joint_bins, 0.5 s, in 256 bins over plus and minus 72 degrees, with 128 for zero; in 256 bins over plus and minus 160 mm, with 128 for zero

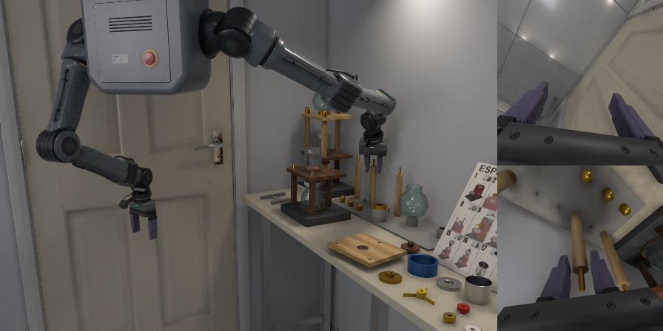R joints 39 49 -31 52 -58 -25 62, 594 -542 951, 37 1 -93, 0 100 0, 32. L joints -33 3 -8 100 5 -67 -17, 200 215 746, 0 0 -100, 34 94 0, 94. Torso joints 583. Base. Camera -1134 -755 1357, 90 37 -22, 38 -93 -2

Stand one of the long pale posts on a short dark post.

129 126 127 124 130 129 125 1 128 128 128 128 128 128 128 255 128 128 128 128
